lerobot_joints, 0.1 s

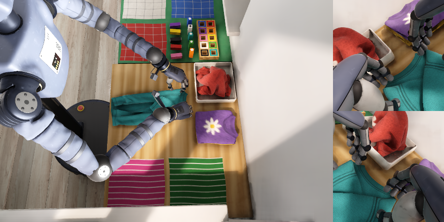R joints 38 28 -62 83 38 -41 32, 572 -62 811, -3 22 -98, 92 38 6, 34, tips 15 22 124, 21 71 125, 4 71 125, -13 72 122, -28 74 109. L joints 25 20 -45 87 19 -52 35, 565 51 812, 2 -21 -98, -97 22 -7, 33, tips 15 -23 124, 21 -71 126, 4 -71 125, -12 -72 121, -28 -73 110. Torso joints 774. Base. Camera 488 -535 1985, 2 37 -93, 100 -3 1
{"right_j1.pos": 38.4, "right_j2.pos": 28.5, "right_j3.pos": -62.4, "right_j4.pos": 82.5, "right_j5.pos": 38.1, "right_j6.pos": -40.9, "right_j7.pos": 31.6, "right_grip.pos": 35, "right_thumb_x.pos": 15.3, "right_thumb_y.pos": 22.5, "right_thumb_z.pos": 124.1, "right_index_x.pos": 21.1, "right_index_y.pos": 70.7, "right_index_z.pos": 125.3, "right_middle_x.pos": 3.8, "right_middle_y.pos": 71.4, "right_middle_z.pos": 125.2, "right_ring_x.pos": -12.7, "right_ring_y.pos": 72.0, "right_ring_z.pos": 121.7, "right_little_x.pos": -27.8, "right_little_y.pos": 73.5, "right_little_z.pos": 109.3, "left_j1.pos": 25.4, "left_j2.pos": 19.6, "left_j3.pos": -44.8, "left_j4.pos": 86.9, "left_j5.pos": 19.4, "left_j6.pos": -51.5, "left_j7.pos": 35.2, "left_grip.pos": 35, "left_thumb_x.pos": 14.9, "left_thumb_y.pos": -22.8, "left_thumb_z.pos": 124.4, "left_index_x.pos": 21.0, "left_index_y.pos": -71.1, "left_index_z.pos": 125.6, "left_middle_x.pos": 4.4, "left_middle_y.pos": -70.9, "left_middle_z.pos": 125.2, "left_ring_x.pos": -12.2, "left_ring_y.pos": -71.8, "left_ring_z.pos": 121.4, "left_little_x.pos": -27.9, "left_little_y.pos": -73.1, "left_little_z.pos": 109.6, "t1.pos": 774.0, "forward.pos": 0.0, "left.pos": 0.0, "turn_left.pos": 0.0}

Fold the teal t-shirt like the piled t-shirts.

{"right_j1.pos": 38.5, "right_j2.pos": 27.7, "right_j3.pos": -62.4, "right_j4.pos": 81.2, "right_j5.pos": 37.6, "right_j6.pos": -40.4, "right_j7.pos": 31.5, "right_grip.pos": 35, "right_thumb_x.pos": 15.5, "right_thumb_y.pos": 22.3, "right_thumb_z.pos": 124.6, "right_index_x.pos": 21.2, "right_index_y.pos": 70.7, "right_index_z.pos": 125.3, "right_middle_x.pos": 3.8, "right_middle_y.pos": 71.7, "right_middle_z.pos": 125.9, "right_ring_x.pos": -12.7, "right_ring_y.pos": 72.0, "right_ring_z.pos": 121.7, "right_little_x.pos": -27.8, "right_little_y.pos": 73.4, "right_little_z.pos": 109.3, "left_j1.pos": 25.4, "left_j2.pos": 19.0, "left_j3.pos": -44.8, "left_j4.pos": 86.1, "left_j5.pos": 18.5, "left_j6.pos": -51.5, "left_j7.pos": 35.7, "left_grip.pos": 35, "left_thumb_x.pos": 15.0, "left_thumb_y.pos": -22.6, "left_thumb_z.pos": 124.4, "left_index_x.pos": 21.0, "left_index_y.pos": -71.1, "left_index_z.pos": 125.6, "left_middle_x.pos": 4.5, "left_middle_y.pos": -71.0, "left_middle_z.pos": 125.1, "left_ring_x.pos": -12.2, "left_ring_y.pos": -72.3, "left_ring_z.pos": 121.3, "left_little_x.pos": -27.8, "left_little_y.pos": -73.3, "left_little_z.pos": 109.6, "t1.pos": 774.1, "forward.pos": 0.0, "left.pos": 0.0, "turn_left.pos": 0.0}
